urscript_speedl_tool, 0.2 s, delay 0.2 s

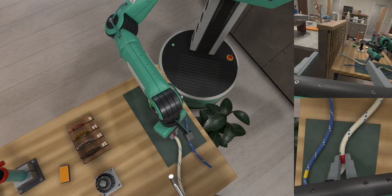R 139 763 146, 24 95 -22, -68 0 -73, 11. L 534 543 196, -77 7 -64, -64 3 77, 110. Camera 782, 6 94 35, 100 -6 0

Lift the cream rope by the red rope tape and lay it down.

speedl(in_tool([0.017, 0.060, -0.187, 0.00, 0.00, 0.00]), a=5) # right
rq_move(255) # right
speedl(in_tool([0.000, 0.000, 0.000, 0.00, 0.00, 0.00]), a=5) # left
rq_move(0) # left
